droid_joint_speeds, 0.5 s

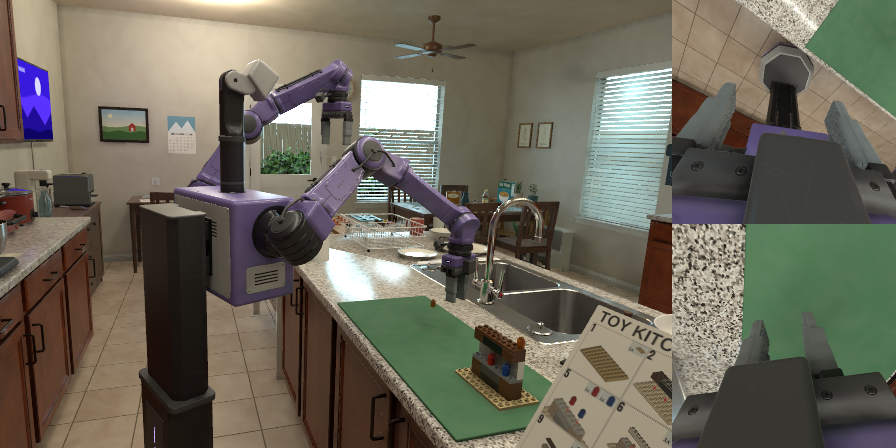R joints 132 -8 -26 86 47 -64 80, 554 -354 105, -1 0 -100, -100 5 1, 36. L joints 154 -3 33 39 56 -158 95, 480 95 526, 0 0 -100, 0 -100 0, 94. Torso joints 810. Base. Camera -520 -1046 523, 65 74 -18, 75 -66 3

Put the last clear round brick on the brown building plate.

[-0.47, -0.14, 0.16, -0.82, -0.03, -0.27, 0.45, 0.61, 0.00, 0.00, 0.00, 0.00, 0.00, 0.00, 0.00, 0.00, 0.000, 0.000, 0.000, 0.000]
